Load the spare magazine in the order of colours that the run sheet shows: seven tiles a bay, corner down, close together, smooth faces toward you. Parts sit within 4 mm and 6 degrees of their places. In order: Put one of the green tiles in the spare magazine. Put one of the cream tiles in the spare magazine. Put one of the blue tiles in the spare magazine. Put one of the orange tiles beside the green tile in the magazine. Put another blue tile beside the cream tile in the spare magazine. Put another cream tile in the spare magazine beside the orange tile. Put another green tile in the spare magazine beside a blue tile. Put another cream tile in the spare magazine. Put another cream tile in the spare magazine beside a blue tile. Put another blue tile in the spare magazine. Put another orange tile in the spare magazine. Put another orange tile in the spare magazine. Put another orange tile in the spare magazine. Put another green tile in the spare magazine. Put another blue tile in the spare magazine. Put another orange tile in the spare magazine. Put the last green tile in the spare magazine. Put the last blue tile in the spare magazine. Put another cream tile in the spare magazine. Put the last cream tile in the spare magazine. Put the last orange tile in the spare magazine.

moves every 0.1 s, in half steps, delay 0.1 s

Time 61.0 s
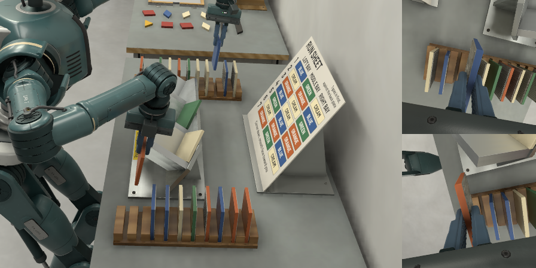C533 R478695536480596517598520503009e431652476 L528696694488598483401488498010e460646717

R521452595524508522500 L467474460479496517500
R529456596524510522500 L465478460479496517500
R537462596523510520500e567476545 L465480462479494519500
R544470591523510516500e563480548 L465484460481492519500
R552476589521510513500e562488550 L465488458479492517500
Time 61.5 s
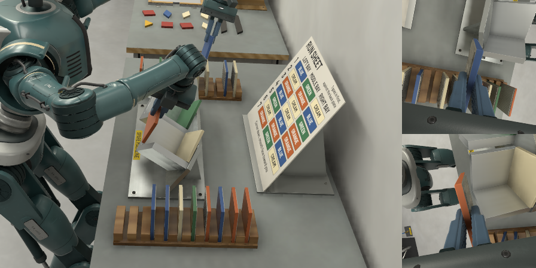C533 R485684560464585538592538502009e450644486 L519689683474590465404471497010e460646717

R558484588521510511500e562496554 L469492454479492517500
R558492588521510511500e560508554 L473500454479492517500
R556504590523510510500e556514554 L476510450479492516500
R548516591523510510500 L476518448477490514500
R536536588519510511500 L476528448477490514500
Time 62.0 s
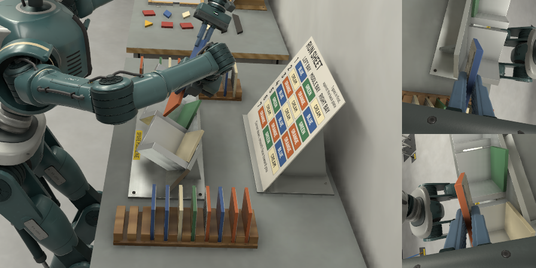C533 R500682584460572557588548502009e466643500 L511690670465577447410456497009e458650719

R524552581517510511500 L476536450479490514500e489526513
R513564569515508511500 L477542452481490513500e491524511
R504566556511506509500 L475542458483490513500
R497558540507506508500 L478536467485492511500
R496542528504504506500 L482526477489494509500
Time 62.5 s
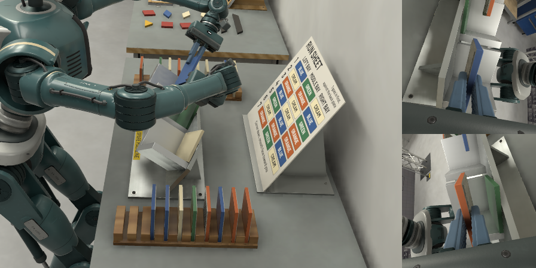C533 R504697604457559568582557502009e477655512 L504701657462560430417444497009e456659723

R497522514 L491512489494496504500
hold
hold
R500500498502500500500
hold
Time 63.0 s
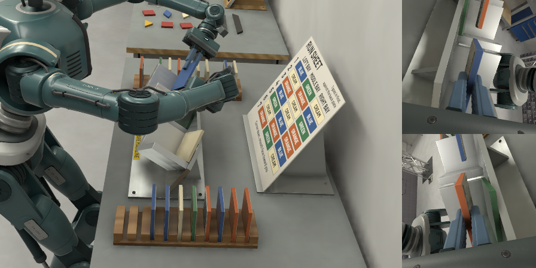C533 R504700605457558569582557502009e477657513 L503703656462558428418443497009e455660724

hold
R498514498 L496514500
R494530498 L494530500
R492538499 L492536501
R492532499 L492532501
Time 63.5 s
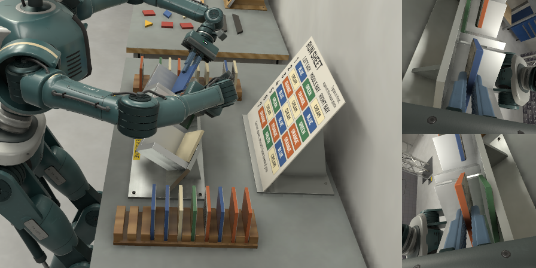C533 R503705605457558569582558503009e477659513 L502707656462558428418443497009e455661724

R492522499 L492522501
R494512500 L494512500
R496502500
R498500500e502494500 L498500500
hold
